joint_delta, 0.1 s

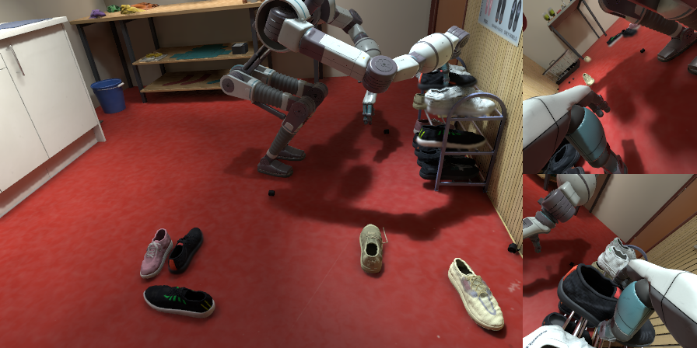R joints 111 7 -66 74 82 -71 -51, 827 234 483, 11 3 -99, -27 96 0, 67, tips 21 16 153, 30 102 155, 6 104 154. L joints 70 74 -71 123 78 -32 -57, 473 245 248, 11 0 -99, 0 100 0, 108, tips 21 7 153, 30 -123 154, 6 -122 155. Torso joints 49. Base. Camera 884 -1747 1109, -44 74 -51, 89 45 -11

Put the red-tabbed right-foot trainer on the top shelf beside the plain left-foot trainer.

R502479501448500503472485t501524497i500486499m500492499 L500500500500500500500499m500500500
